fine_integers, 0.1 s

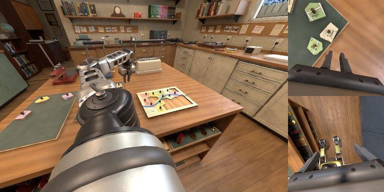R 305 -153 331, 0 0 -100, 0 -100 0, 110. L 147 775 75, -8 23 -97, 94 35 0, 24. Base. Head 72 35. Camera 67 84 405, 25 78 -57, 95 -31 0
30528,-15305,33115,31410,12,8,11000,14731,77542,7511,-16729,-24038,-2136,2420,0,0,0,12595,6079

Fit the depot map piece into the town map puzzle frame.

30551,-15302,33114,31414,5,5,11000,10404,80037,7597,-17147,-23311,-2568,2420,-1,1,0,12589,6083
